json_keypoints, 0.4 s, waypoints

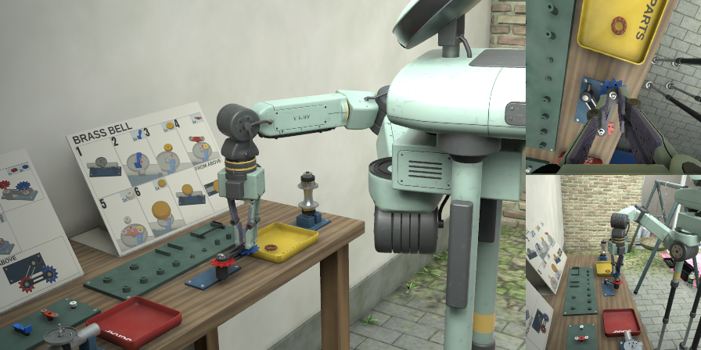R 579 -53 81, 0 0 -100, -100 -7 0, 15. Camera -90 1233 675, 41 -86 -30, -91 -42 -4
{"arm": {"points": [579.7, -52.8, 201.0, 596.8, -51.7, 80.9, 561.8, -54.3, 81.0]}}

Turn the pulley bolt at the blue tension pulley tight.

{"arm": {"points": [574.5, -56.1, 201.1, 583.2, -41.1, 81.1, 565.5, -71.5, 81.1]}}
